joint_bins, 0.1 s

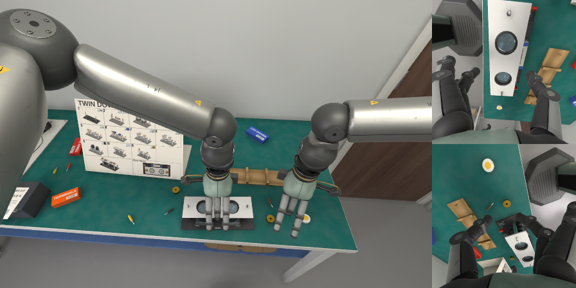R joints 103 46 -118 124 -70 -3 5, 422 -221 955, 0 0 -100, -94 35 0, 42, tips 0 -31 145, 23 102 129, 0 29 147, -23 102 129. L joints 107 5 -121 108 -57 8 10, 430 -6 949, 0 0 -100, 100 0 0, 87, tips 0 52 149, 23 -87 141, 0 -53 150, -23 -87 141. Torso joints 807. Base. Head 0 48. Camera 134 -2 1531, 67 0 -75, 0 -100 0

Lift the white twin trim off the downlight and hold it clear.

128 128 128 128 128 128 128 86 128 128 128 128 128 128 128 128 128 128 128 128 128 128 128 128 128 128 128 255 128 128 128 128 128 128 128 128 128 128 128 128 128 128 128 128 128 128
